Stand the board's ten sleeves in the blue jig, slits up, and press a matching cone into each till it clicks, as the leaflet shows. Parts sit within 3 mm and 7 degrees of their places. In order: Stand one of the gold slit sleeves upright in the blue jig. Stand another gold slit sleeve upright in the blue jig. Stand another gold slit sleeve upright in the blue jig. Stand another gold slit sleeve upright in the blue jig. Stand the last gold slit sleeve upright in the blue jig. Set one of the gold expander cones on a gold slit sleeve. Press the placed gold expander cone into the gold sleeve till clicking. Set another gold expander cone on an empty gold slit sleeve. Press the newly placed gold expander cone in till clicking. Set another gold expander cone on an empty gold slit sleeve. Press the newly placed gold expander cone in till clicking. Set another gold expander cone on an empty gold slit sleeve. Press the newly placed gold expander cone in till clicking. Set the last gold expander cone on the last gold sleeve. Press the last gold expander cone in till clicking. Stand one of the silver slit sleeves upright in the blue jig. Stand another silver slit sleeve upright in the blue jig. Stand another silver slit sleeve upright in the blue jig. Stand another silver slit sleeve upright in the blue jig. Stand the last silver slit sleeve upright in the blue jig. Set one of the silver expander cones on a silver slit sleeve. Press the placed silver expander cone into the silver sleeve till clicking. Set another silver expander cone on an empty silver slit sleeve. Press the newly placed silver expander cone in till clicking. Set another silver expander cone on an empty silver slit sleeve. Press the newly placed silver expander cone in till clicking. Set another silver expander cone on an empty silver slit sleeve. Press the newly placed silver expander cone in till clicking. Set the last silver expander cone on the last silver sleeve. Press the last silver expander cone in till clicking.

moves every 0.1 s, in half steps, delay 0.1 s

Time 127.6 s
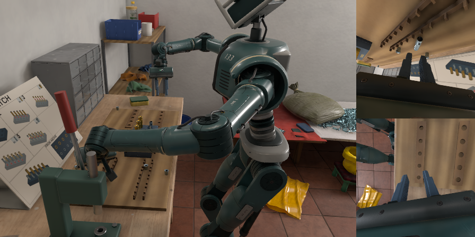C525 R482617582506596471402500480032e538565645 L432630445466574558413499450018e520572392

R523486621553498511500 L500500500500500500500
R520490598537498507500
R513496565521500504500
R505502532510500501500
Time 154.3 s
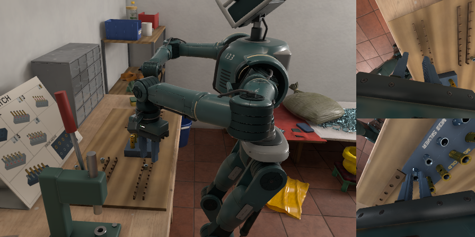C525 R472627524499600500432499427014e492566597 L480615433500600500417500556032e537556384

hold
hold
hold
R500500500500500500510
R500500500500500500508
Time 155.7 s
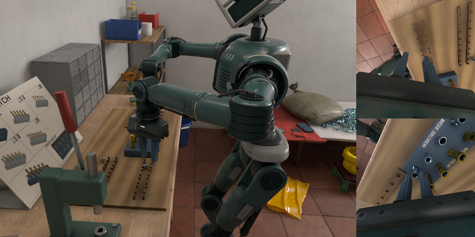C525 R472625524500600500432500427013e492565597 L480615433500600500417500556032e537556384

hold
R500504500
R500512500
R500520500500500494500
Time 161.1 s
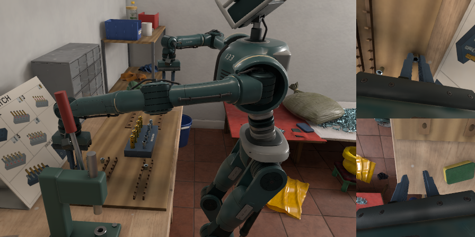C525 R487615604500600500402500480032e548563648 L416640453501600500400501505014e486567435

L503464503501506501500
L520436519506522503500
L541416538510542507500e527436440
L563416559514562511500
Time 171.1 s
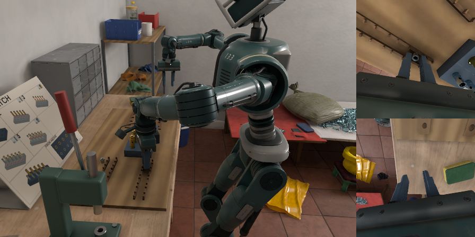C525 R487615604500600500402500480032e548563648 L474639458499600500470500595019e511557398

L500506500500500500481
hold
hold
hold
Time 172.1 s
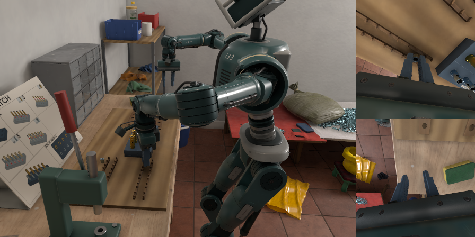C525 R487615604500600500402500480032e548563648 L473633460499600501470498595014e511555398

L480432594523508505500
L475444614529510508500
L475468620530510509500
L476488607526508508500
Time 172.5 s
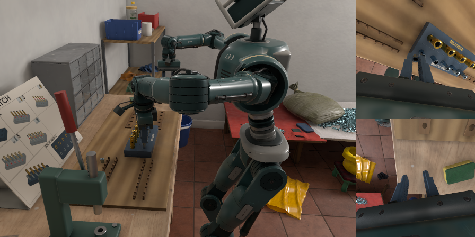C525 R487615604500600500402500480032e548563648 L470622479496598517476482596014e507551403

L484506570516504504500
L492516534509502503500
L499514510
hold
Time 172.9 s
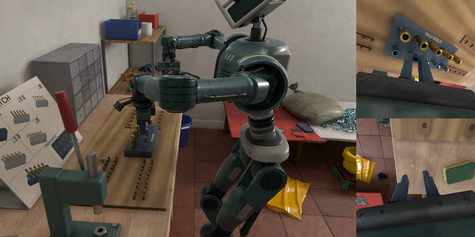C525 R487615604500600500402500480032e548563648 L467623491494596527480472594014e500553410

hold
hold
L510504501509512503500
L521508504516522507500
L518510501513516504500
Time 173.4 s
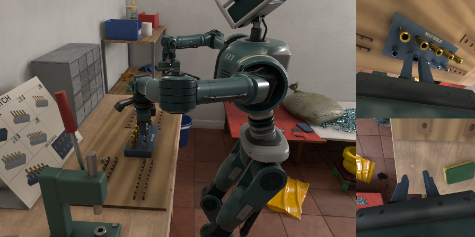C525 R487615604500600500402500480032e548563648 L468624492494595529483470594014e501555409

L508508500504506501500e504502496
L501506499e497494506
L500504497494500500500e493492510
L500502497483500498500
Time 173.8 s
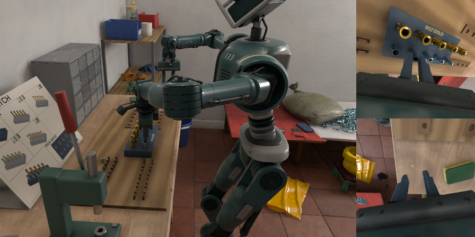C525 R487615604500600500402500480032e548563648 L470625492494594535490465593014e503556406

L500500500470500497500
L500500503459500494500
L500500503455500496500
L499500501462500497500
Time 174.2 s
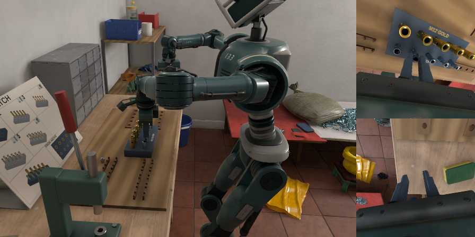C525 R487615604500600500402500480032e548563648 L470626492496599517490483598014e497552414

L499502501473500497500
L499506501486500498500
L501508501
hold
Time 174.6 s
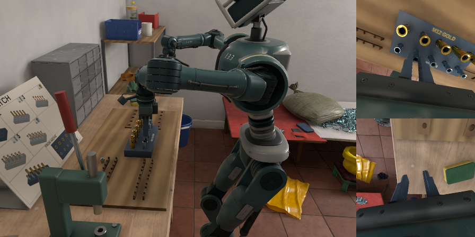C525 R487615604500600500402500480032e548563648 L470626492499600495490504599014e491548426

hold
L500504500
hold
L500500500500500500500
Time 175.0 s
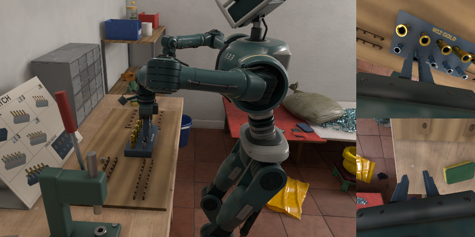C525 R487615604500600500402500480032e548563648 L470626492498600495489504599014e491548426

hold
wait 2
L500500500500500500510
L500500500500500500509
hold
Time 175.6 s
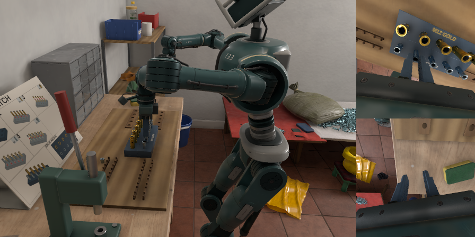C525 R487615604500600500402500480032e548563648 L470626492498600495489505599016e491548426

hold
hold
L500494500
L500486500501500499500
L500486500506500497500
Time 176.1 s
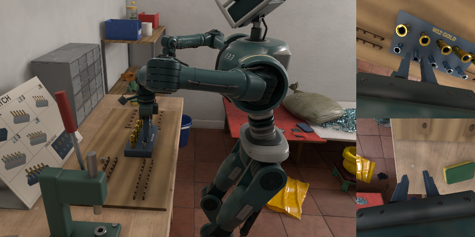C525 R487615604500600500402500480032e548563648 L470626492498600495489505599023e491548426

L500490500508500497477
L500494500507500498500
hold
hold
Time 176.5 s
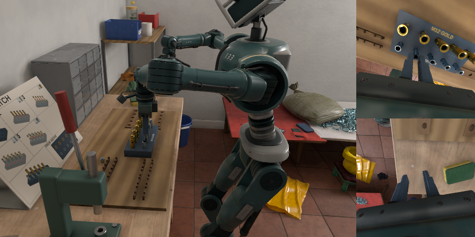C525 R487615604500600500402500480032e548563648 L470624492500600499490501599007e492548424

hold
L500508500
L500516500
L499518501500500489500
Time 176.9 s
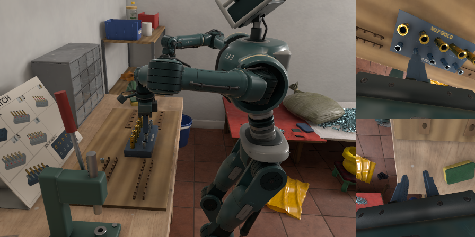C525 R487615604500600500402500480032e548563648 L470624492500600500490500599000e492549424

L497516500501500476500
L500516497511500488500
L503518497523500511500
L503518497512500528500
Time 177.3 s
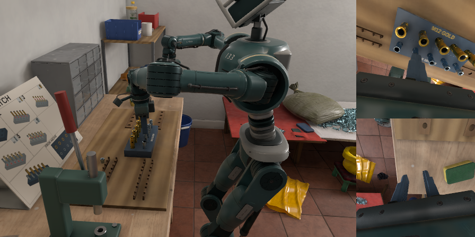C525 R487615604500600500402500480032e548563648 L470625492506600505489496599000e493551420

L504516498487500531500
L503518503469500512500
L499518501466498487500
L497516500488498469500
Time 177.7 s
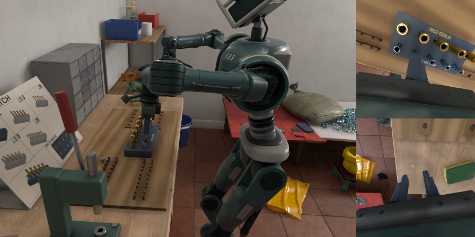C525 R487615604500600500402500480032e548563648 L470625493492600496490504599000e491548427

L497516497513500466500
L500524494519500485500e508522474
L503532494509500511500
L503534497502500518500
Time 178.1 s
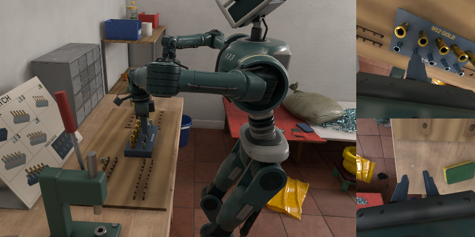C525 R487615603500600500402500480032e548563648 L470625493506600500490501599000e491549425

hold
hold
hold
L500530497499500475500
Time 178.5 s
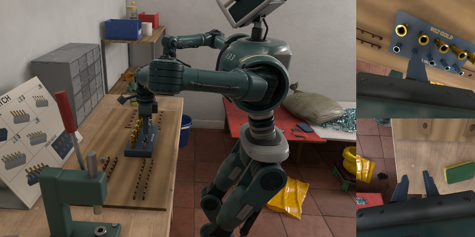C525 R488615604500600500402500480032e548563648 L470625493499600500490500599000e492549424

L499524499495500459500
L501524501476500485500
L504526501464504529500
L506526497490504554500
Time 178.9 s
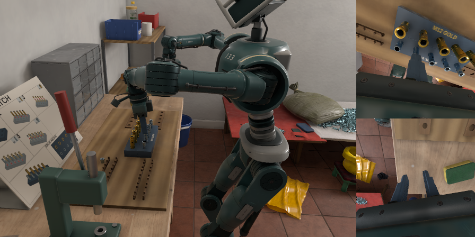C525 R487615604500600500402500480032e548563648 L470625493514599493490508599000e489550430

L505526491531504549500
L503526491555502508500
L498526493551502466500
L493526496511500445500e489536506
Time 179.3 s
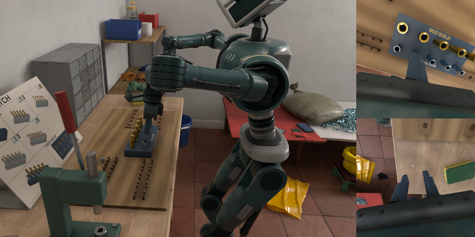C525 R488615603500600500402500480032e548563648 L470625492489599510491489599000e496550416

L494524503469502449500e450506588
L502524507444504486500e448476613
L504524504448504528500e471460591
L505526494487502554500
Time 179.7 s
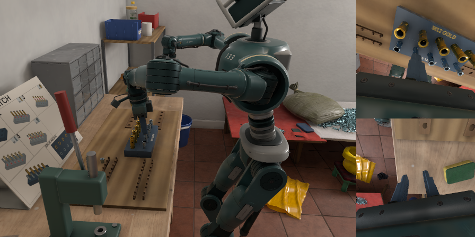C525 R487615604500600500402500480032e548563648 L470625493510599490490511599000e489545434

L507524493533502550500
L505524491555502508500
L498524490550502465500
L491524495511502445500
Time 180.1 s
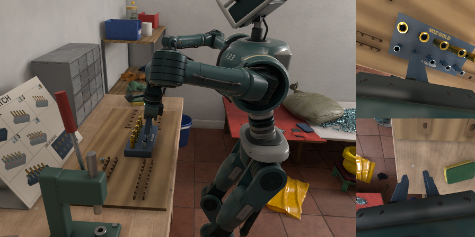C525 R488615604500600500402500480032e548563648 L471625493486599505490493599000e495545421

L493524502473502447500
L502528504467502485500
L506532500485500524500e495478520
L505532494498500531500
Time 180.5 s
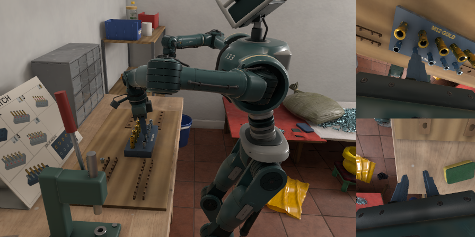C525 R487615604500600500402500480032e548563648 L470625493514599501490501599000e491548427

hold
hold
hold
hold
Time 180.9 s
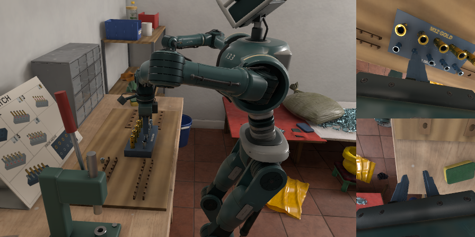C525 R487615604500600500402500480032e548563648 L470625493499600501490499599000e492544426

L498528493496500475500
L497524494500500459500
L500526494521500484500
L505526491536498529500
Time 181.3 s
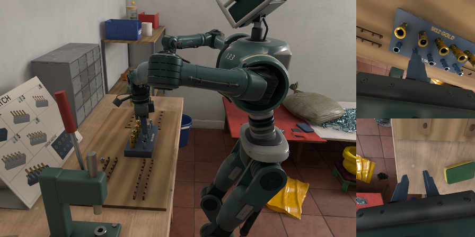C525 R487615604500600500402500480032e548563648 L469625493515599502489499599000e492548424

L508526494511498552500
L508526500470498549500
L501526501444498510500
L494526500445496470500
